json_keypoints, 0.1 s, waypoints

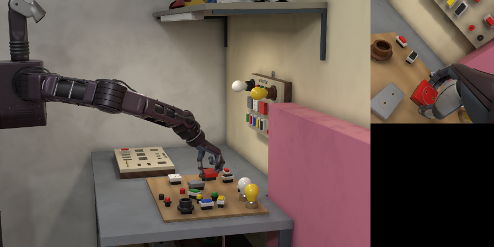R 603 -362 86, 0 0 -100, 100 -5 0, 38, tips 13 13 105, 20 63 105, 5 64 105, -8 33 53, -17 33 48. Base. Camera -125 -1904 564, 38 91 -18, 92 -39 -2
{"arm": {"points": [603.1, -361.3, 205.7, 574.1, -360.0, 85.7, 631.9, -363.1, 85.7], "thumb": [12.7, 12.9, 104.6], "index": [19.9, 63.2, 105.5], "middle": [5.2, 63.5, 105.1], "ring": [-8.1, 33.4, 52.7], "little": [-17.3, 32.9, 47.6]}, "base": [0.0, 0.0, 0.000]}

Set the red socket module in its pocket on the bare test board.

{"arm": {"points": [583.4, -269.4, 221.7, 562.3, -268.3, 101.6, 605.4, -270.9, 101.8], "thumb": [13.7, 22.9, 103.6], "index": [19.1, 55.8, 104.5], "middle": [4.7, 58.3, 104.1], "ring": [-8.1, 33.4, 50.7], "little": [-16.8, 32.9, 46.2]}, "base": [-0.1, 0.1, 0.000]}
